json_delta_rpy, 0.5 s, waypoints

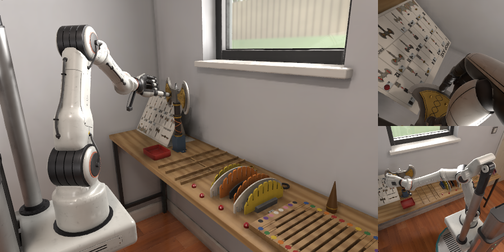R 624 509 302, 95 -11 -28, 11 99 -1, 40, tips 21 24 177, 21 109 178, 9 61 105, -14 57 94, -30 56 84. Base. Camera -50 -785 555, 51 81 -29, 84 -55 -4

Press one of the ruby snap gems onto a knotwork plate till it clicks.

{"arm": {"position": {"x": -45.2, "y": 4.1, "z": 0.2}, "thumb": {"thumb_x": 0.0, "thumb_y": -0.4, "thumb_z": 0.0}, "index": {"index_x": 0.0, "index_y": 0.2, "index_z": 0.0}, "middle": {"middle_x": 0.0, "middle_y": 0.0, "middle_z": 0.2}, "ring": {"ring_x": -0.1, "ring_y": 0.0, "ring_z": 0.3}, "little": {"little_x": 0.2, "little_y": -0.2, "little_z": -0.5}}, "base": {"forward": -0.1, "left": 0.0, "turn_left": 0.0}}
